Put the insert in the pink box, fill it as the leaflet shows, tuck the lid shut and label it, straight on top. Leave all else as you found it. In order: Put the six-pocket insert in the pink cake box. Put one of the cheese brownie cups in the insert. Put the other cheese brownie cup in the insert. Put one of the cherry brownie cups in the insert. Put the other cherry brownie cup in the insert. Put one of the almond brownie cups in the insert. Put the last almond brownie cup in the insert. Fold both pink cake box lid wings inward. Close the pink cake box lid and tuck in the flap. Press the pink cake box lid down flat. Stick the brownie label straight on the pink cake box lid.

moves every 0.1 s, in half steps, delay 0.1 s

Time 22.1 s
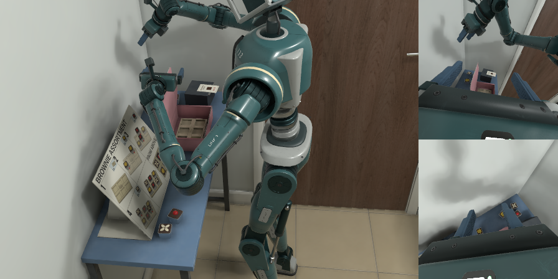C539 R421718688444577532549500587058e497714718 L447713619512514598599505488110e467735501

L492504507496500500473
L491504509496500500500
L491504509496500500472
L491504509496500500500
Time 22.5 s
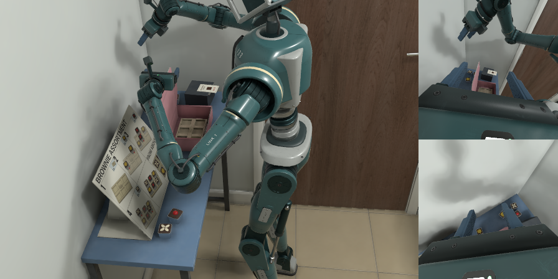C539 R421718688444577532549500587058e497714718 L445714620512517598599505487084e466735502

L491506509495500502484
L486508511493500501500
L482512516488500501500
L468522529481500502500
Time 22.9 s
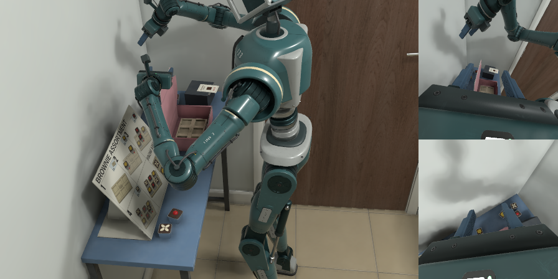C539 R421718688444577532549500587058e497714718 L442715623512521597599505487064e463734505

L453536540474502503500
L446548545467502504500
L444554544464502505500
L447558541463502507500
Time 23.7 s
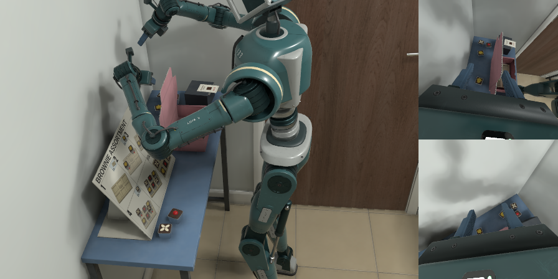C539 R421718688444577532549500587058e496714718 L422738640513565575598504479064e445726532

L468574529463504507500
L473578529465506508500
L476580526465506508500e494484574
L483586523465506508500e499490577
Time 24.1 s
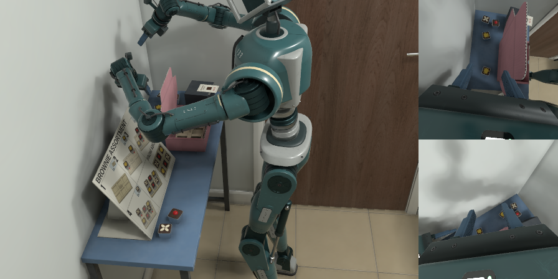C539 R421718688444577532549500587058e496714718 L416755647513583554596503474064e442723549

L489590519465506508500e505496578
L497598516465508508500
L503600512469508510500
L511604505474506508500
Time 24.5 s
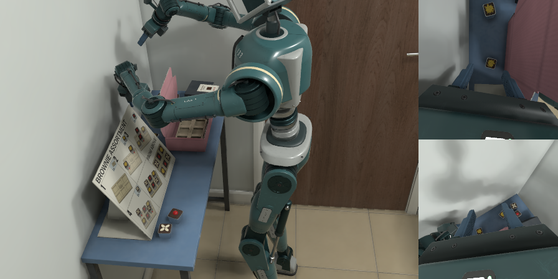C539 R421718688444577532549500587058e496714718 L414772651510594533595501469064e443722566

L515600501479504508500
L515582496487502505500
L513558495494502504500
L508532497
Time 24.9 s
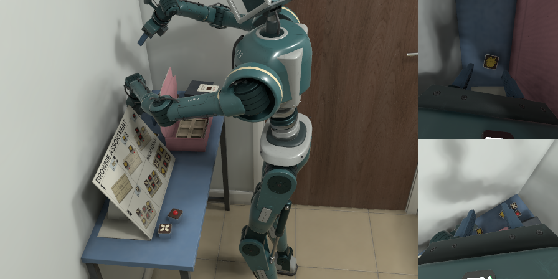C539 R421718688444577532549500587058e496714718 L417793651507598517594500465064e448728576

hold
L500500500
hold
L500504500498500499500
L505526504497500501500
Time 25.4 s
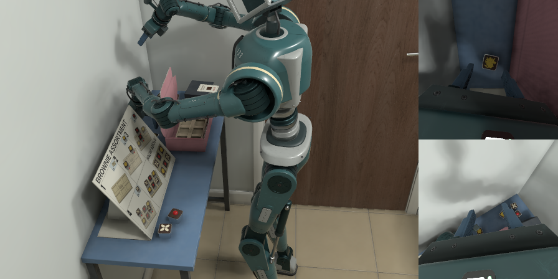C539 R421718688444577532549500587058e497714718 L418797651506598517594500465064e449730576

L508548506495500502500e515510525
L508558506
L506556505497498501500
L505552503
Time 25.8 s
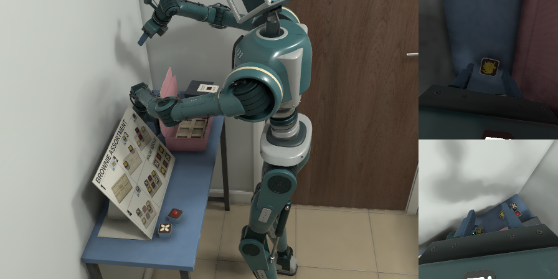C539 R421718688444577532549500587058e497714718 L419808652505599514594500465064e452733581

L501542503499500502500
L499526502
hold
L500500500
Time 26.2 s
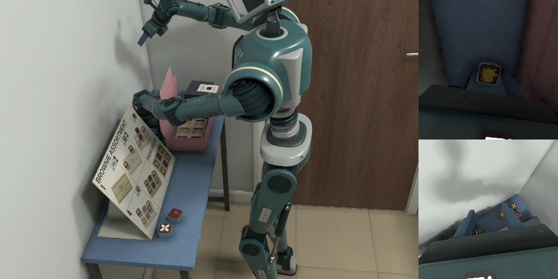C539 R421718688444577532549500587058e497714718 L420815652505599513594500466064e456736586

L500500500500500500497
hold
L500500500500500500497
hold
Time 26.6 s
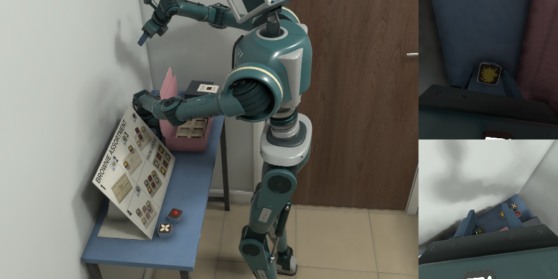C539 R421718688444577532549500587058e497714718 L420815652505599513594500466058e456736586

L501500498500500500497
hold
L500500500500500500497
hold
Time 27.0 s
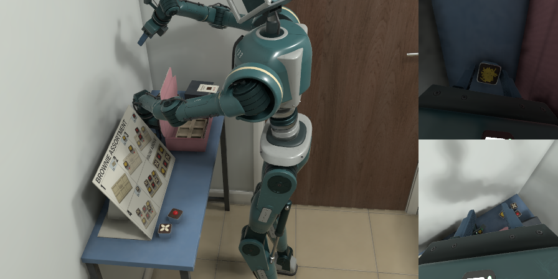C539 R421718688444577532549500587058e497714718 L420815652505599513594500466052e456736585

L500500500500500500497
L500500500
L500500500500500500497
hold
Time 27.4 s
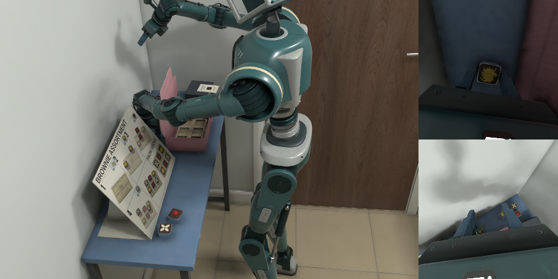C539 R421718688444577532549500587058e497714718 L420815652505599513594500466046e456736585

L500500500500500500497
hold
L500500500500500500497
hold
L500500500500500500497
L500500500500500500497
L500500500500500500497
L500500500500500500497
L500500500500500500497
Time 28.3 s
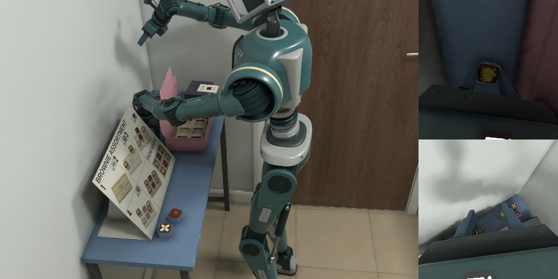C539 R421718688444577532549500587058e497714718 L420815652505599513594500466042e456736585

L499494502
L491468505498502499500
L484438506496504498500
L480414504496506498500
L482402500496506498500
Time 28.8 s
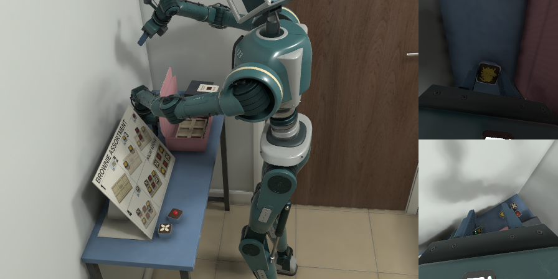C539 R421718688444577532549500587058e497714718 L418810653505599512594499465042e455733586

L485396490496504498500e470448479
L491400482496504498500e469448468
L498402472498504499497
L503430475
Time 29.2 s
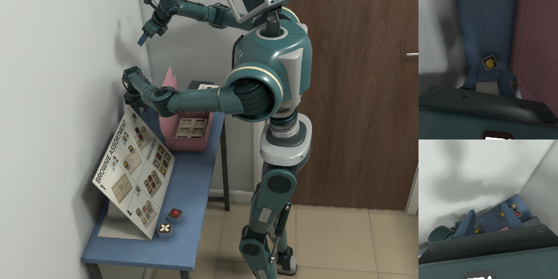C539 R421718688444577532549500587058e497714718 L415787651506599509592498460039e448723582

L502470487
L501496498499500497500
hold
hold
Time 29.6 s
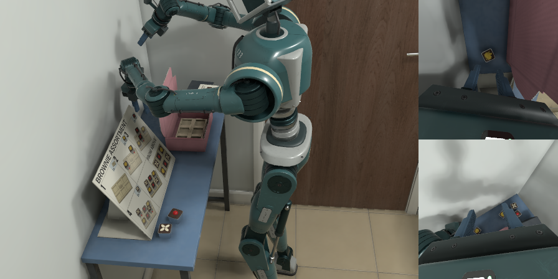C539 R421718688444577532549500587058e497714718 L415777648507599509591497459036e445719576

hold
L502514501500490500505
L504528502499478502512
L504538502499470502500
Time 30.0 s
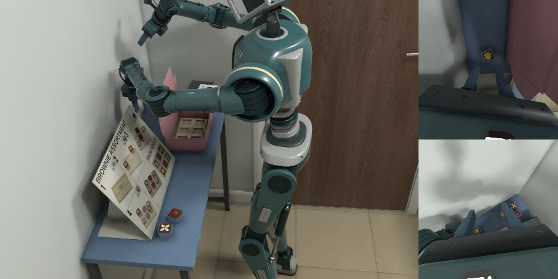C539 R421718688444577532549500587058e497714718 L415778648507599509592497462037e445720577

L504542500501466503509
L504546500500464504500
L504546500498466504508
L504548502499466502500
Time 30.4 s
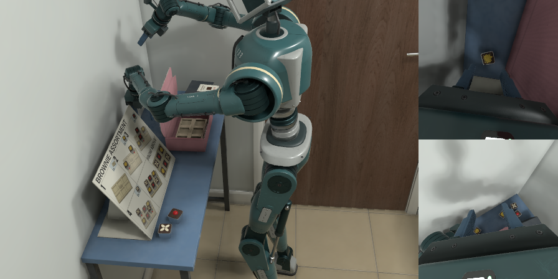C539 R421718688444577532549500587058e497714718 L416787648503600509599498486055e446725576

L504550502501466503500
L504558502501472503500
L504564502499482502500e515524516
L501564503e518520522
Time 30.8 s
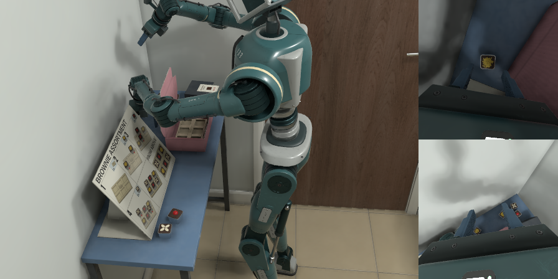C539 R421718688444577532549500587058e496714718 L417799649499600509599500510063e449731577

L498558504500498500500
L499552502
L499544502
L500526500
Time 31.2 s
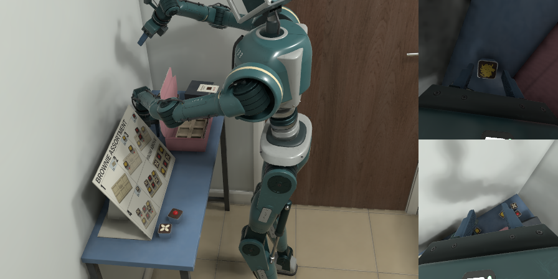C539 R421718688444577532549500587058e497714718 L417812649499600508599500514063e453735582

L500508500
hold
L500500500500500500497
hold
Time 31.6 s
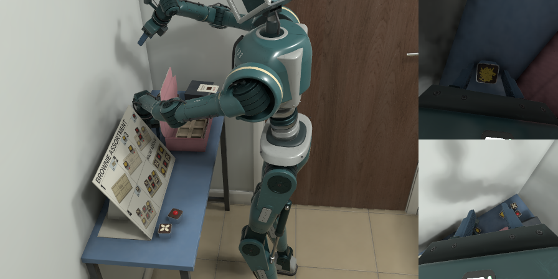C539 R421718688444577532549500587058e497714718 L417815649499600509599500514063e455737584

L502500501500500500497
hold
L500500500500500500497
hold
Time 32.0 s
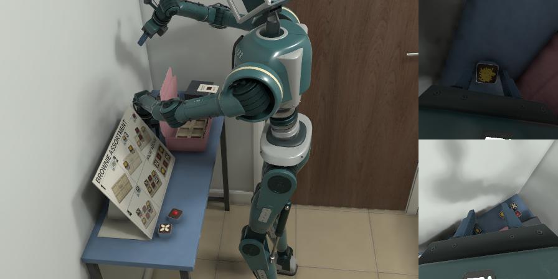C539 R421718688444577532549500587058e497714718 L417815649499600509599500514057e455737584

L500500500500500500497
hold
L500500500500500500497
hold
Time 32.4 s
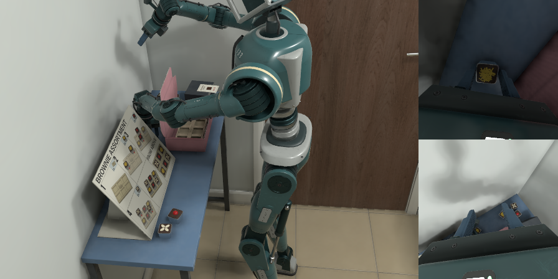C539 R421718688444577532549500587058e497714718 L417815649499600509599500514051e455737584

L500500500500500500497
hold
L500500500500500500497
hold
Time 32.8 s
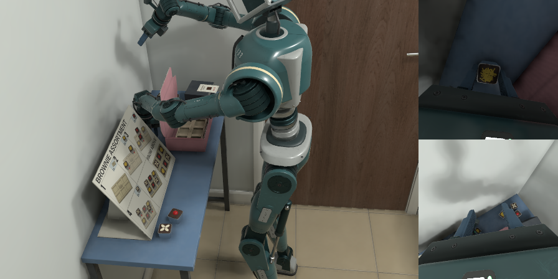C539 R421718688444577532549500587058e497714718 L417815649499600509599500514045e455737584

L500500500500500500497
hold
L500500500500500500497
L500500500500500500497
L500500500500500500497
L500500500500500500497
hold
L498494499500500500497
L496466500500502500500
L491432500500506500500
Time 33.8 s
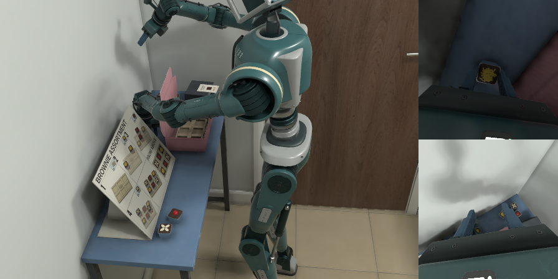C539 R421718688444577532549500587058e497714718 L417815649499600509599500514042e455736584

L490408498498508499500
L491398496498508499500e469448472
L494394490498510499500
L499394484499510497500
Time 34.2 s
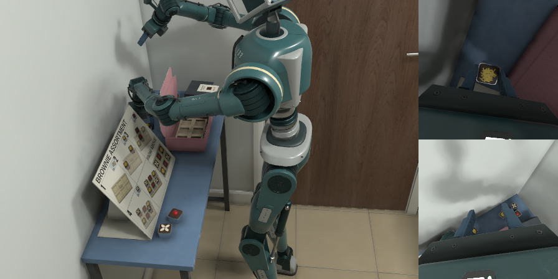C539 R421718688444577532549500587058e497714718 L415799649499600508600500509042e449728578

L503394479499512497500
L508396475501512498500
L515400469501514498500e479454455
L522404462501516498500
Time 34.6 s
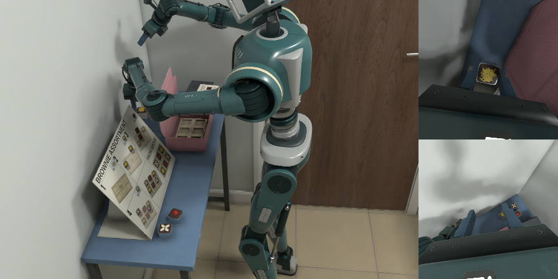C539 R421718688444577532549500587058e497714718 L415776645500600508600499501042e443719570

L535410455500518500500
L548422450500520500500
L567450452501522498500
L584484458503522499500
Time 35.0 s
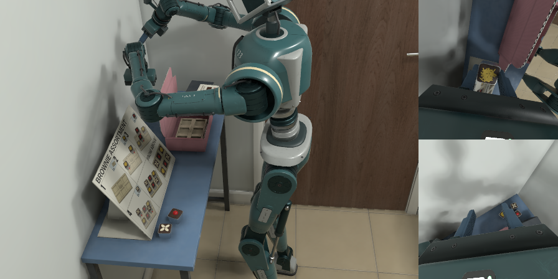C539 R421718688444577531549500587058e496714718 L423754635501600509599500486042e440711558

L590522478502518501500e502518463
L589550498500512500500e503524488
L578564517e506538512
L568570525e519586531
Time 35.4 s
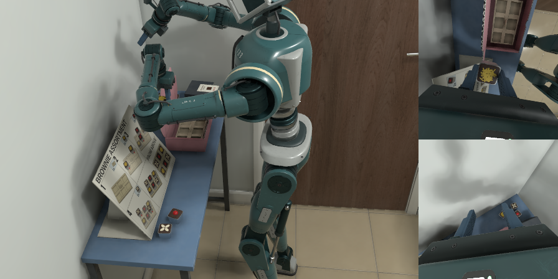C539 R421718688444577532549500587058e497714718 L441756630501599510596502473042e440714550

L560576533e540632546
L555582539500498500500e556638551
L548586543500496500500e559612548
L544590543500494500500e557586543
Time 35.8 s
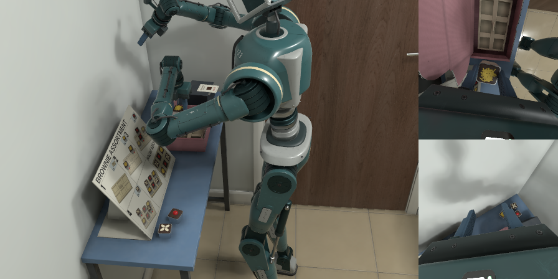C539 R421718688444577532549500587058e497714718 L454772636502600510596501473042e448737558

L534592540499492502500e554568535
L529594538499490502500e552556531
L522584533500490500500e544542523
L515568525500492500500e538534518
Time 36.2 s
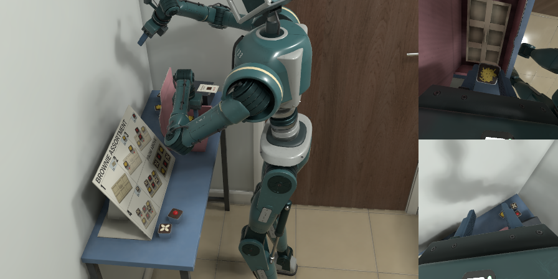C539 R421718688444577532549500587058e496714718 L462793645501600509598500479042e460753567

L507542514500494500500e526524510
L502516505
hold
hold
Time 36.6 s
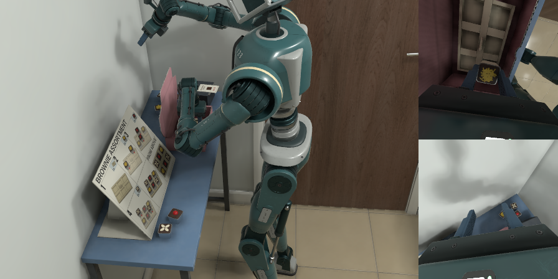C539 R421718688444577532549500587058e496714718 L464802649502600508599500484042e465758570

L501518489
L504536482500498500500e521522479
L503544484500496500500e533532482
L502540492e535530492
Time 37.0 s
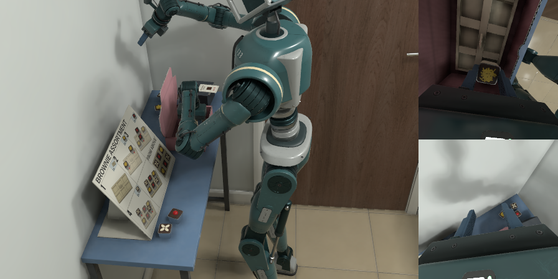C539 R421718688444577532549500587058e496714718 L465806647501600508599500484042e467760567

L501532498e528522498
L500524500500500500510e520514500
L500520496
hold
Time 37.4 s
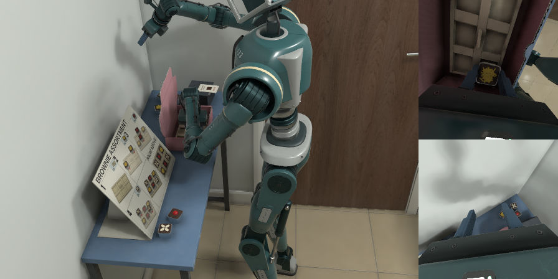C539 R421718688444577532549500587058e497714718 L465813646501600509599500485044e473765567

hold
hold
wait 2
L500478500
R500504500 L498454499503500499500
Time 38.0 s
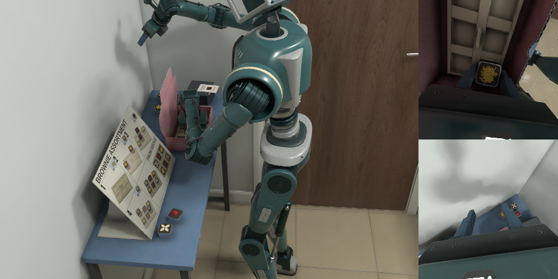C539 R421718688444577532549500587058e497714718 L465814646501600509599500486052e473765566

R495524496496508494500e494496495 L490442489507496494500
R493546492492516485500e487490490 L481442471511488492500
R490562493488520483500e487490490 L473448445514480489500
R493570501484522482500e491500491 L471460422516474490500
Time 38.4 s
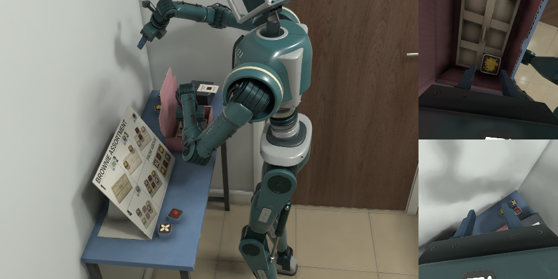C539 R420723688450580532554500584058e495713717 L463803643504599513599498490052e471764562

R498572508480524482500 L472474409514470493500e523518405
R499570511480524482500 L471484407513466495500e545524410
R502572514481524484500 L471492402511466496500e560526415
R501572516481526484500 L472498400510466498500e566520421
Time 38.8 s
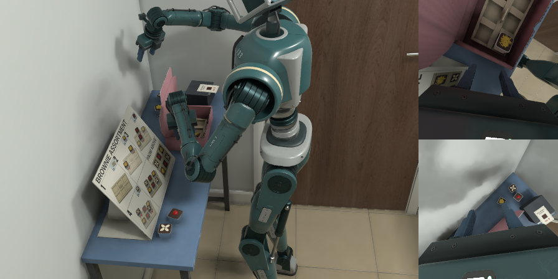C539 R419739689467590528569503573058e494716715 L456796624505597526599492511052e476768543

R502574519478526485500 L474502401510466498500e569514424
R505574518478524485503 L474504401509464500500e570506427
R506576520478524485500 L476506402508466502500e568500431
R506576520478524485500 L476506400508466502500e572498437
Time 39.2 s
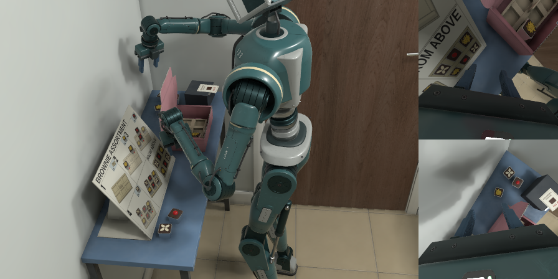C539 R419753692481596519580504560059e495722714 L451796605500594533594489532052e490771526

R508578521480524486500 L476506400508464502500e584504462
R507580523479526488500 L475506399507464503500e594514493
R509582524477526487500 L476508400506466505500e593520518
R508584526477524487503 L477510399504464506500e583518530
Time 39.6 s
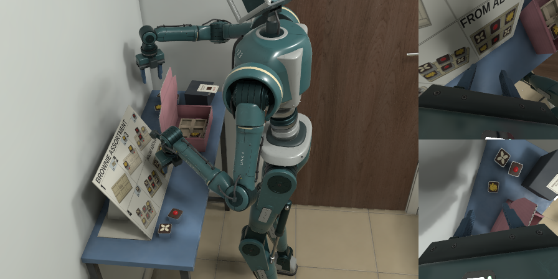C539 R421772697495600503591504541061e496729712 L444797580487592538580487558052e508772517

R506586525478524490500 L479508399504464506500e569514537
R503584526478524490500 L482508398504464506500e555510533
R501570525482520491500 L482508398504464506500e543502516
R499550517486514496500 L481506400503464508500e533498509
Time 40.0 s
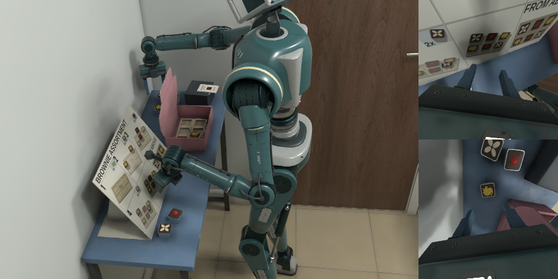C539 R422790703503599486597501522064e496734709 L440798558473589536563488577052e524775524

R498526510 L483504401503464508500e525506527
R499508502498502499500 L484502402502464510500e519508531
R499500502500500500500 L486502403499464511500e515502516
L486500403499464511500e513498506
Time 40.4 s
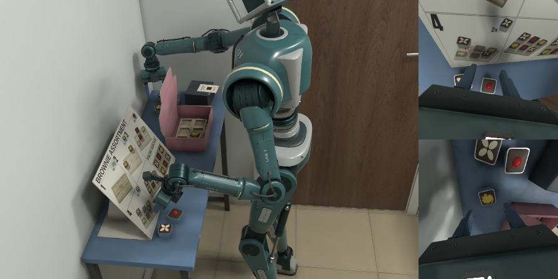C539 R422797705504598479599500516064e494735706 L436799536458586529541489591052e530776528

L486496403498464513500e509498504
L489496402496466514500
L492494401493466514500e497508521
L493492404491468514500e485512531
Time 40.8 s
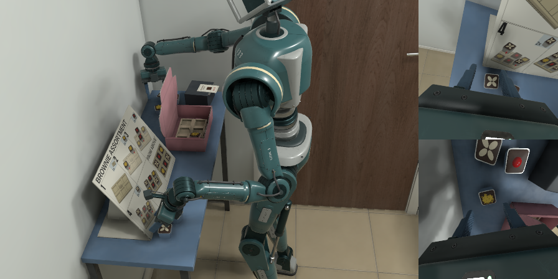C539 R422797706504598479599500516064e494735706 L434799514445582515516493598052e532775528

L494492420491474514500
L496494438491482509500
L498496466493490506500
L499498488
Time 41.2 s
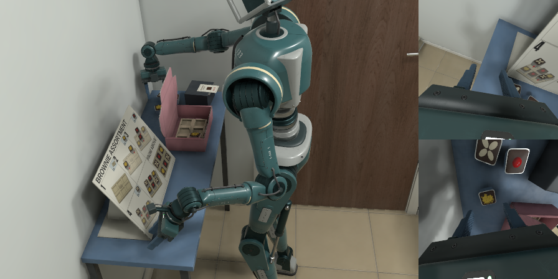C539 R422797706504598479599500516064e494735706 L433797497436577499497499600052e530777532

L500500500500500500500
hold
hold
hold
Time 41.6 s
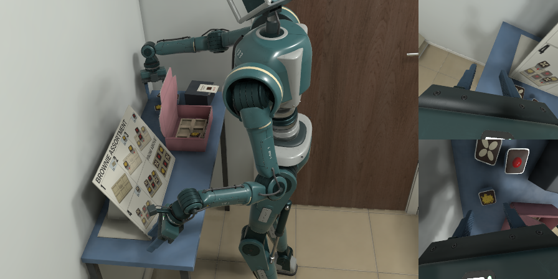C539 R422797706504598479599500516064e494735706 L433797495436576498496500600052e530777532

Re501510494
Re502518487
Re501520485
R500498500e500518482
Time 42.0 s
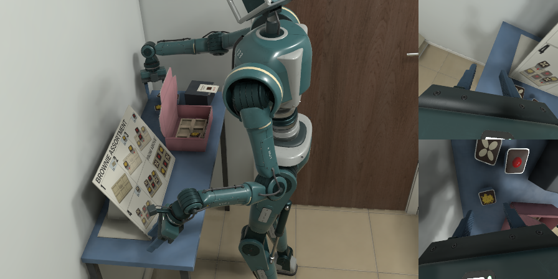C539 R422797705504598479599500516064e494737704 L433797495436577498496500600052e530777532

R499498502e498516481
Re499516479
Re498516481
R500500500500502500500
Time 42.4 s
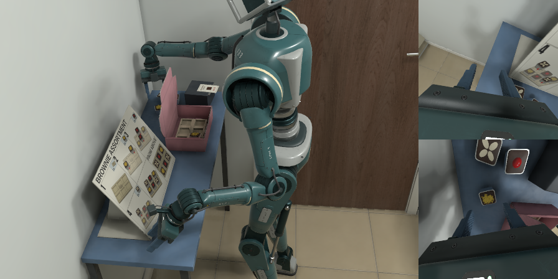C539 R422797706504598479599500517064e493741701 L433797495436577498496500600052e530777532

hold
hold
hold
R501526498
R504552497502500501500
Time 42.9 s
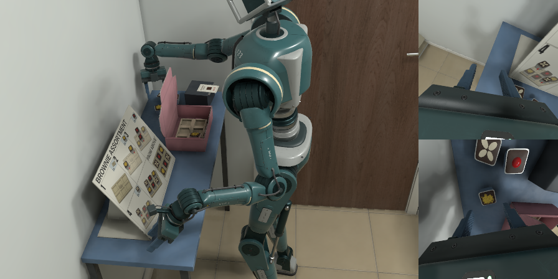C539 R422797706504598479599500516064e493742699 L433797495436577498496500600052e530777532

R504562495
R502558496
R502552496
R502542496
